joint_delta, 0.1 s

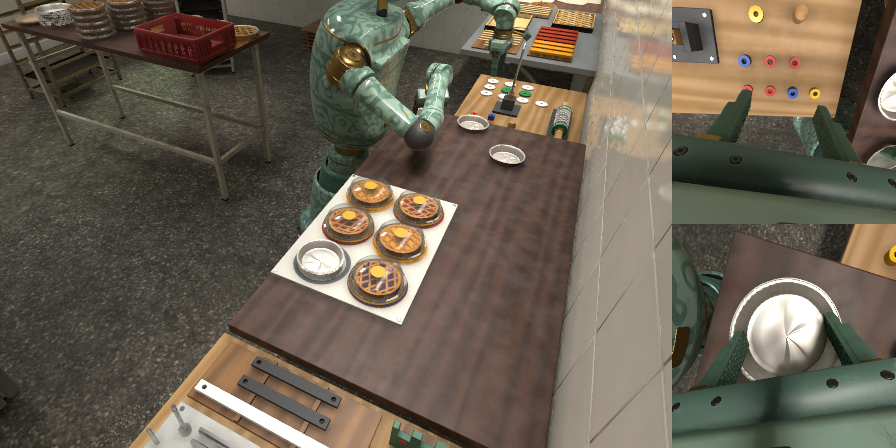R joints 74 13 -78 123 -135 100 -48, 289 69 26, -22 38 -90, 86 52 1, 83. L joints 139 65 -123 113 -108 98 4, 474 333 139, 9 -1 -100, -17 -99 0, 68. Torso joints 247. Base. Camera 678 -1430 790, -35 67 -66, 89 46 0

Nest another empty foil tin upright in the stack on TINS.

R512499509508508509506503 L501500500500500501500500 B500500500
